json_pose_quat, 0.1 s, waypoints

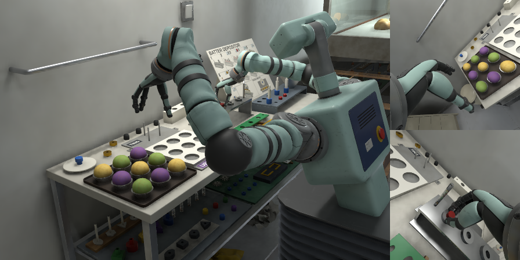R 621 -156 102, -2 14 -99, 98 18 1, 15, tips 13 24 104, 20 51 106, 5 51 104. L 419 422 272, 0 0 -100, -100 -9 0, 81, tips 13 10 103, 18 -89 104, 3 -90 105. Base. Camera -279 1090 592, 60 -71 -37, -77 -63 -4
{"right": {"position": [0.621, -0.156, 0.102], "rotation": [0.052, -0.640, -0.765, -0.048], "gripper": 0.015, "thumb": [0.013, 0.024, 0.104], "index": [0.020, 0.051, 0.106], "middle": [0.005, 0.051, 0.104]}, "left": {"position": [0.419, 0.422, 0.272], "rotation": [0.000, -0.737, 0.675, 0.002], "gripper": 0.081, "thumb": [0.013, 0.010, 0.103], "index": [0.018, -0.089, 0.104], "middle": [0.003, -0.090, 0.105]}, "base": [0.000, 0.000, 0.000]}

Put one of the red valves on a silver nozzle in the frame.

{"right": {"position": [0.621, -0.156, 0.105], "gripper": 0.029, "thumb": [0.013, 0.018, 0.104], "index": [0.020, 0.061, 0.105], "middle": [0.005, 0.061, 0.105]}, "left": {"position": [0.419, 0.421, 0.272], "rotation": [0.001, -0.736, 0.677, 0.000]}}
